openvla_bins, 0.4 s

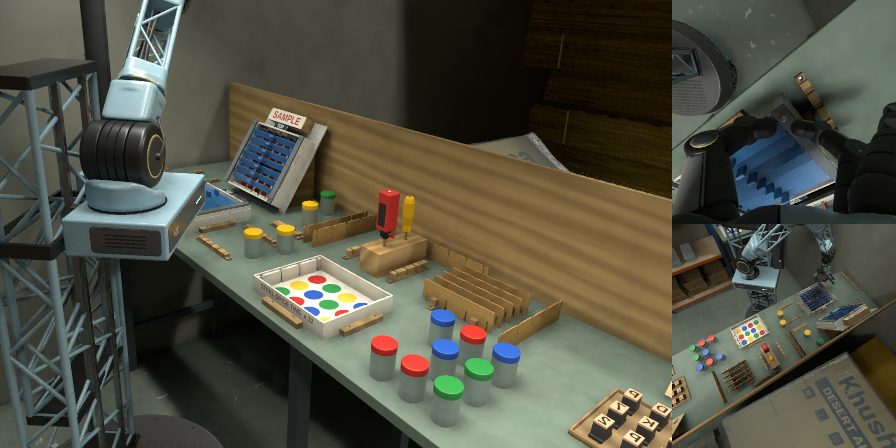R -640 -128 1842, -2 90 44, -2 -44 90, 17, tips 0 -21 158, 30 125 157, 0 19 160, -30 125 157. Base. Camera 672, 6 -93 -37

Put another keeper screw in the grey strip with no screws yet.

159 107 110 127 109 121 28 128 128 128 128 128 128 128 128 128 128 128 128 128 128 128
